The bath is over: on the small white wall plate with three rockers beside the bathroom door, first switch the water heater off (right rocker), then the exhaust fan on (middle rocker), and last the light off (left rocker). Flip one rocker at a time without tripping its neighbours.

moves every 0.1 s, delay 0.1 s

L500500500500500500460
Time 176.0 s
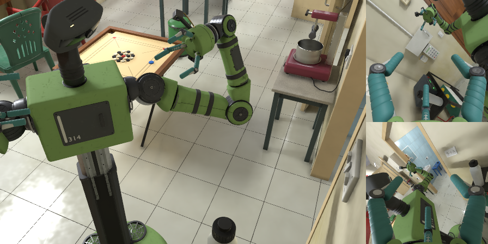C541 R415616396594507533532509406102e344679367 L489624453430507429435535567102e544686477

L505503497501497500460
L514506492503493500460
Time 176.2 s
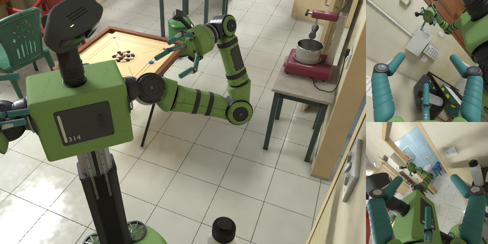C541 R415616396594507533532509406102e344679367 L489624453430507429435535567089e544686477

L525512485505487500460
L535516479507482499460
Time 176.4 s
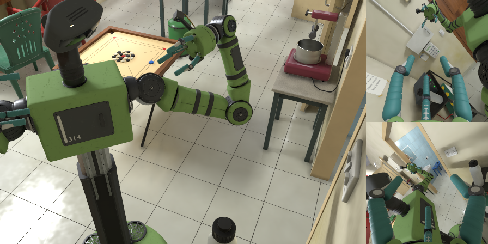C541 R415616396594507533532509406102e344679367 L491625452433508426432534565055e544687477

L542519475508479499460
L545520473509477499477
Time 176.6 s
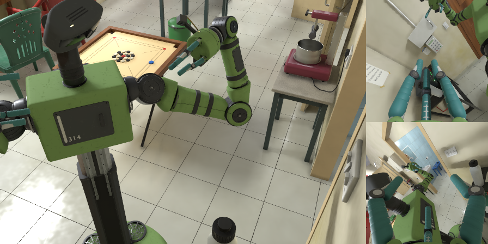C541 R415616396594507533532509406102e344679367 L497628448441511420426532559010e543688477

L548520473509476499500e496509513
L550519474509475499500e495508520
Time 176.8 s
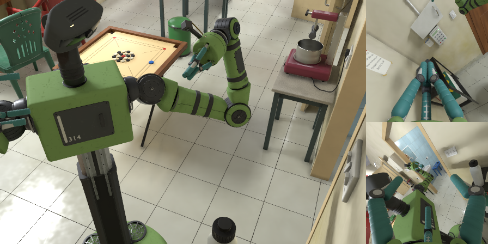C541 R416616396594507533532509406102e344679367 L505631444452516414419529551002e543689478

L552518475509475499500e494506527
L554517476510475499500e495503526
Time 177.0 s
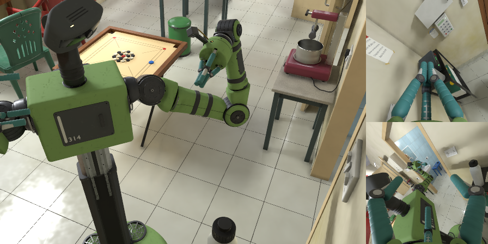C541 R415616396594507533532509406102e344679367 L513634440464520409413527541002e542691480

L556516476509475498500e495500528
L557515475509475498500e497497522
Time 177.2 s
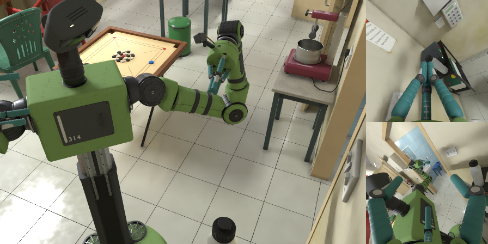C541 R415616396594507533532509406102e344679367 L521637436476525406408526530002e541692485

L558514474509475498500e498495518
L558514473509475499500
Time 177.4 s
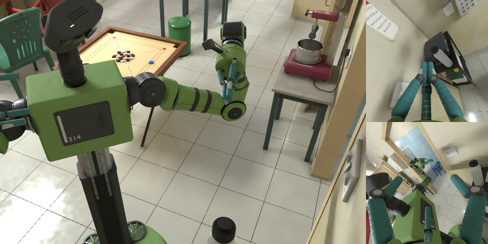C541 R415616396594507533532509406102e344679367 L531639432489530405405525519002e541692489

L558515473509475499500
L557515472509476499500
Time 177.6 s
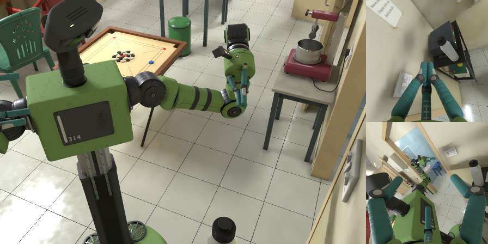C541 R415616396594507533532509406102e344679367 L542642426506537407403525504002e540690492

L556516471509476498500
L555517469509475498500
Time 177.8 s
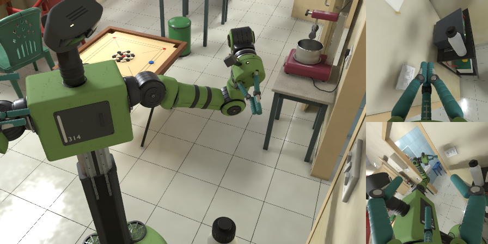C541 R415616396594507533532509406102e344679367 L549644423515540410403525496002e541689493

L552519468509475498500
L549521468509475498500
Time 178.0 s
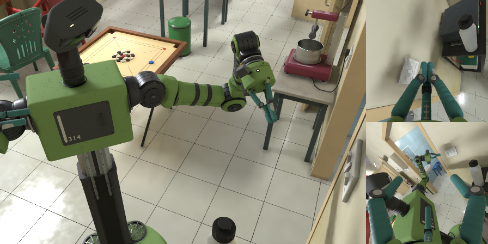C541 R416616396594507533532509406102e344679367 L560648416530546416406526481002e542684495

L545522469508476498500
L542524470508476498500
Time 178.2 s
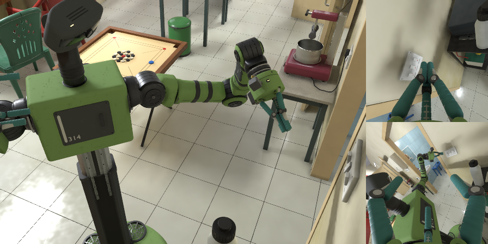C541 R416616396594507533532509406102e344679367 L566650413538549422408528472002e542682495

L539526472508476498500
L535528475509476498500
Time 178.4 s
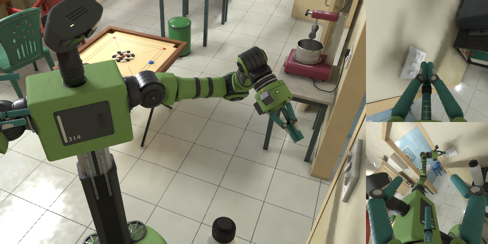C541 R416616396594507532532509406102e344679367 L573654408549553430413530462002e543677496

L531529479509476498500
L527530482509476498500
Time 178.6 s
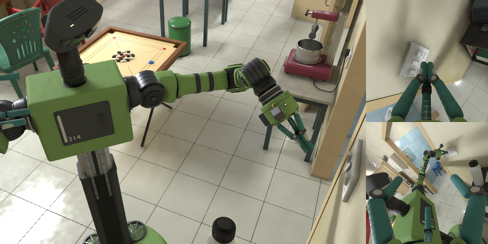C541 R416616396594507532532509406102e344679367 L579659404558556440419533452002e544668496

L523528487507478498500
L518525490506481499500
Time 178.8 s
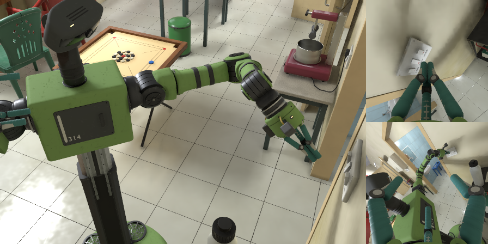C541 R416616396594507532532509406102e344679367 L583664401566558452426537443002e544657495

L511518494504487499500
L506510497
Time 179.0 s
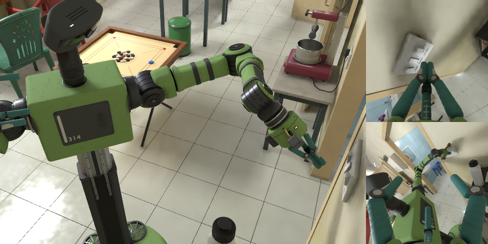C541 R415616396594507532532509406102e344679367 L586668399571559461433539437002e544648492

L502504499501497500500
hold
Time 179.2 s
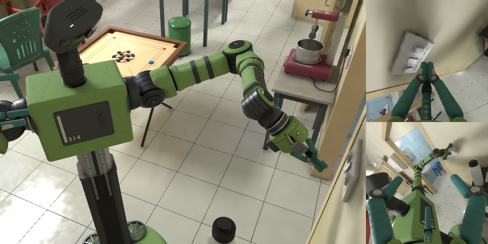C541 R415616396594507533532509406102e344679367 L587670399573559465436540435002e543643489

hold
hold
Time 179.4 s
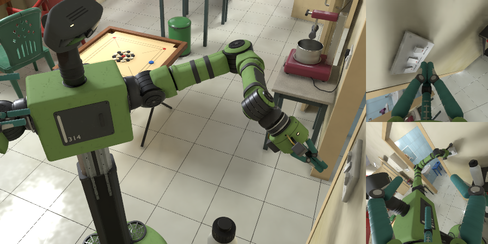C541 R416616396594507533532509406102e344679367 L587670399573559465436540435002e543643489

L511504494
L521507488
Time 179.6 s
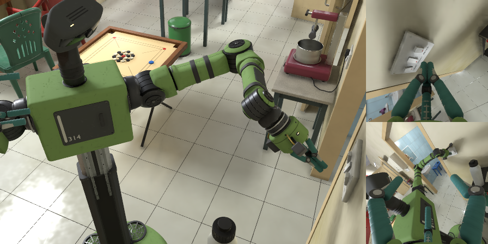C541 R415616396594507533532509406102e344679367 L587670399573559465436540435002e543643488

L526507486
L525505487
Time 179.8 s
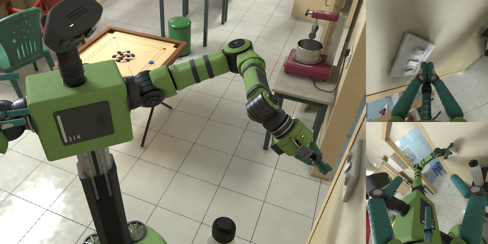C541 R415616396594507533532509406102e344679367 L591671397573559465436540435002e543642487

L521502490
L516500493
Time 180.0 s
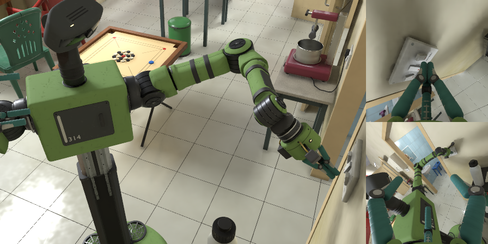C541 R416616396594507533532509406102e344679367 L596672394572560465436540435002e543639483

L510499496
hold
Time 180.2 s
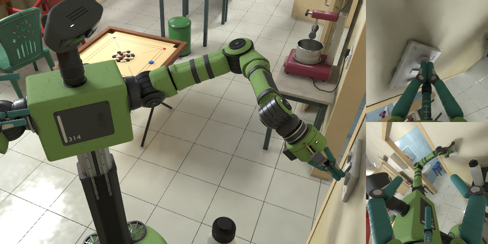C541 R415616396594507533532509406102e344679367 L597672394572559465436540435002e543638482

hold
hold
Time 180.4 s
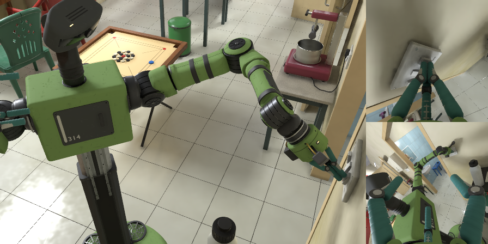C541 R415616396594507533532509406102e344679367 L598672394572559465436540435002e543638482

hold
L496502504
L491503509
L491508518
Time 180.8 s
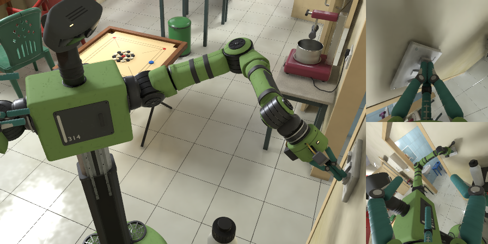C541 R415616396594507533532509406102e344679367 L598671394573559465436540435002e543639482

L496511524
L506514524
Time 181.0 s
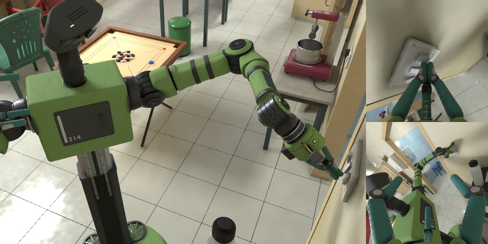C541 R416616396594507533532509406102e344679367 L596672396573559465436540435002e543641485

L514513519
L519511511
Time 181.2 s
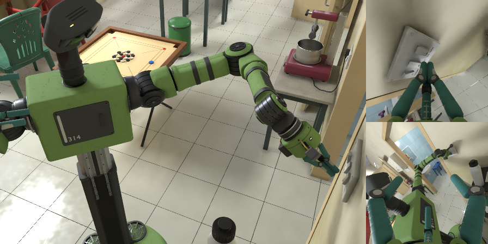C541 R415616396594507533532509406102e344679367 L596674400572559465436540435002e544646489

L518506503
L513503499
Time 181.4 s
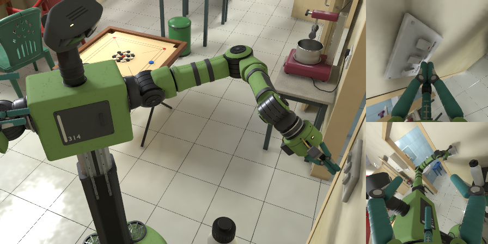C541 R415616396594507533532509406102e344679367 L599676403572559465435540435002e544650491

hold
hold
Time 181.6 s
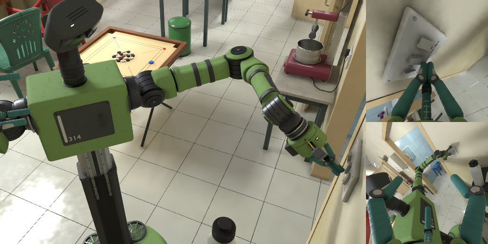C541 R416616396594507533532509406102e344679367 L602677403572560465435540435002e544649491

L502499500
hold
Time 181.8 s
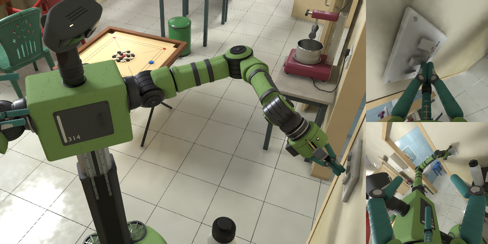C541 R415616396594507533532509406102e344679367 L602677403572560465436540435002e544649490

hold
L496498504
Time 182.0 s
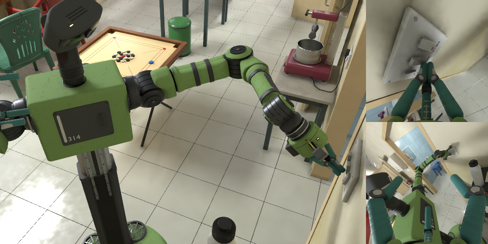C541 R415616396594507533532509406102e344679367 L602677403572560465435540435002e544649490

L491497510
L491493518
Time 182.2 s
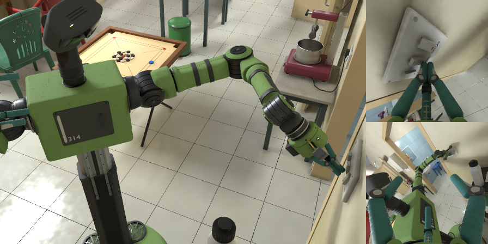C541 R415616396594507533532509406102e344679367 L602677403572560465436540435002e544649491

L497490524
L506487523
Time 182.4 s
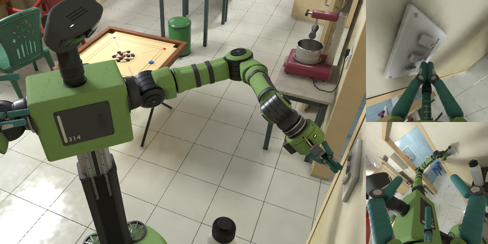C541 R416616396594507533532509406102e344679367 L600676405572559465436540435002e544654493

L514488519
L519491511
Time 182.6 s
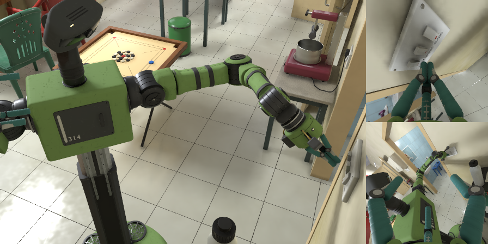C541 R415616396594507533532509406102e344679367 L600674409572559464435540435002e544661495

L519495503
L513497499
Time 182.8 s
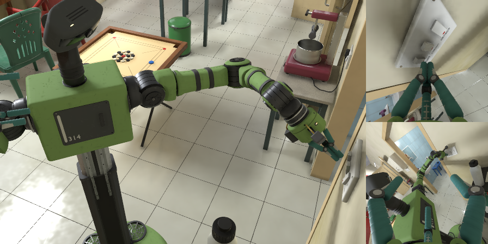C541 R415616396594507533532509406102e344679367 L603672412572559465435540435002e544663495

hold
hold
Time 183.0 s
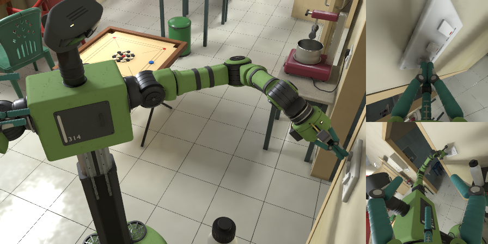C541 R415616396594507533532509406102e344679367 L606672412572559465436540435002e544660495

L502500500
hold
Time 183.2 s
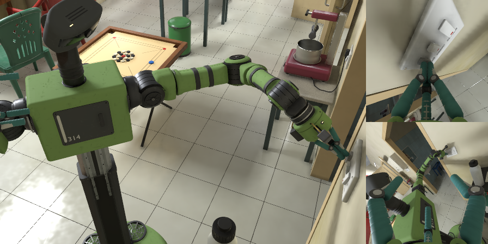C541 R415616396594507533532509406102e344679367 L606672412572559465436540435002e544660495

hold
L491496505
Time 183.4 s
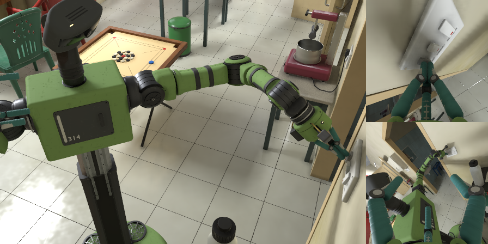C541 R415616396594507533532509406102e344679367 L606672412572559465436540435002e544660495

L479491510500500500540
L465481516500500500540
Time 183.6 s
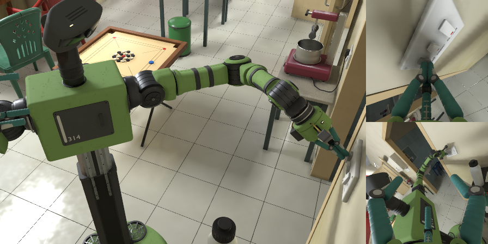C541 R415616396594507533532509406102e344679367 L605671412573559465436540435002e544661495

L458472520500500500540
L453465522500500500540
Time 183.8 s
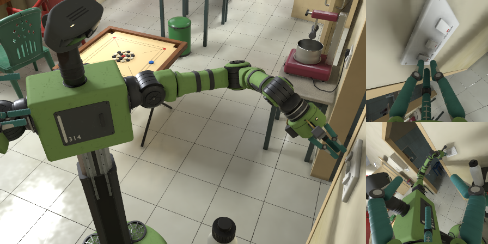C541 R416616396594507533532509406102e344679367 L601669414572559465435540435028e544666495

L453463522500499500540
L458466520501499500540
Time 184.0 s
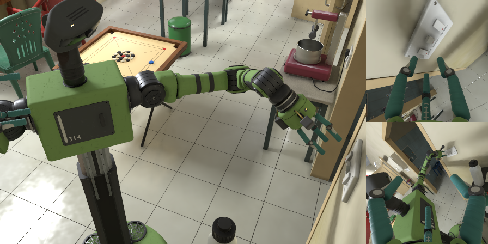C541 R416616396594507533532509406102e344679367 L593664417572559464435540435057e544669495

L466472517501499500521
L478482512
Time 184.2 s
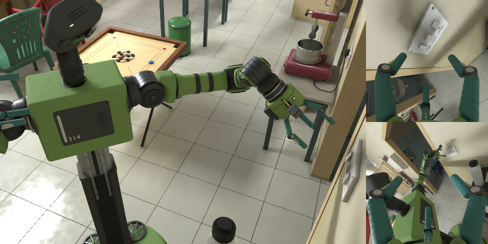C541 R415616396594507533532509406102e344679367 L586658421573559465436540435098e544668496

hold
hold
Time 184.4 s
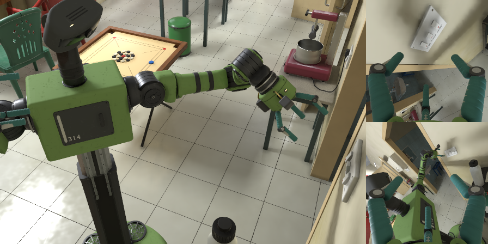C541 R415616396594507533532509406102e344679367 L581654423573559465436540435102e544667496

hold
hold
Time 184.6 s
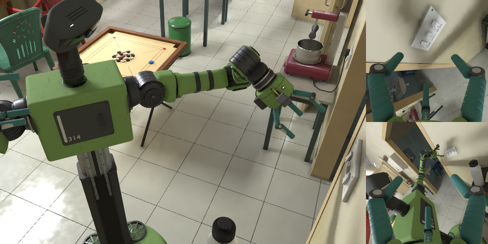C541 R415616396594507533532509406102e344679367 L580653424573559465436540435102e544666496

hold
hold
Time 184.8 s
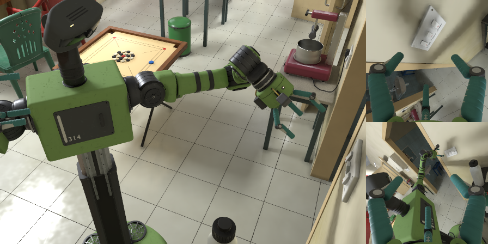C541 R416616396594507533532509406102e344679367 L580653424573559465436540435102e544666496

hold
hold
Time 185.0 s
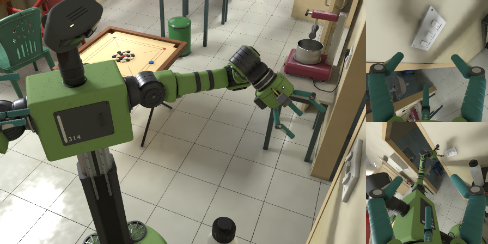C541 R416616396594507533532509406102e344679367 L580653424573559466436540435102e544666496

hold
hold
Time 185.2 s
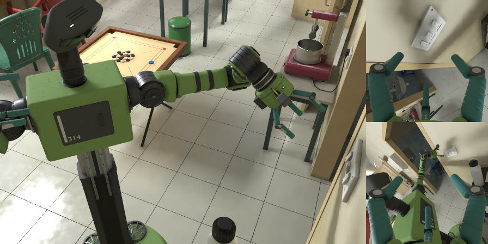C541 R415616396594507533532509406102e344679367 L580653424573559466436540435102e544666496

hold
hold
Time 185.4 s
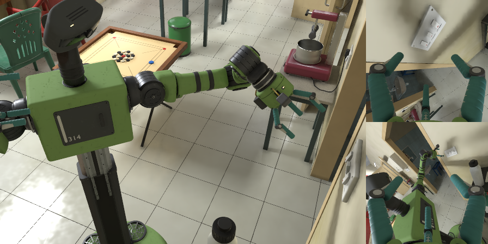C541 R416616396594507533532509406102e344679367 L580653424573559466436540435102e544666496

hold
hold
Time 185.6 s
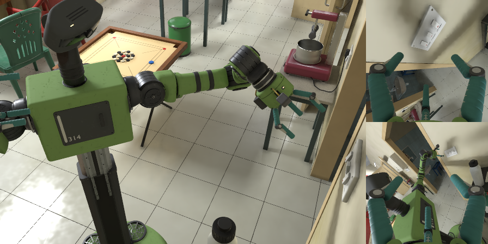C541 R415616396594507533532509406102e344679367 L580653424573559466436540435102e544666496

hold
hold
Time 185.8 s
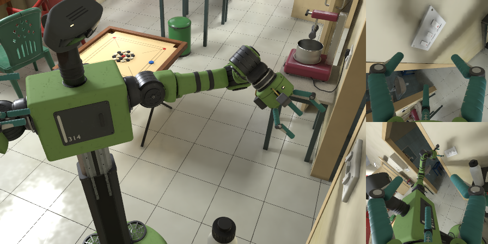C541 R415616396594507533532509406102e344679367 L580653424573559466436540435102e544666496

hold
hold
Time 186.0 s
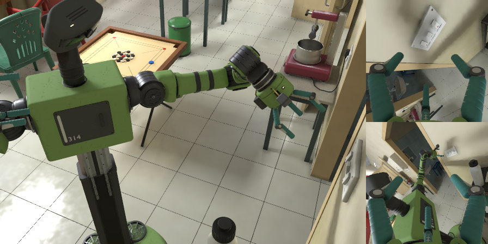C541 R415616396594507533532509406102e344679367 L580653424573559466436540435102e544666496

hold
hold
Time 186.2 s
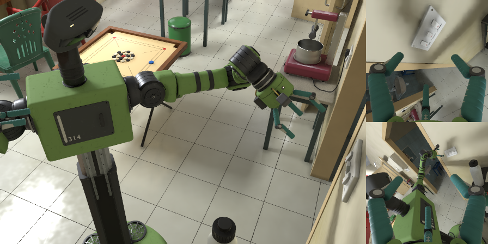C541 R416616396594507533532509406102e344679367 L580653424573559466436540435102e544666496

done
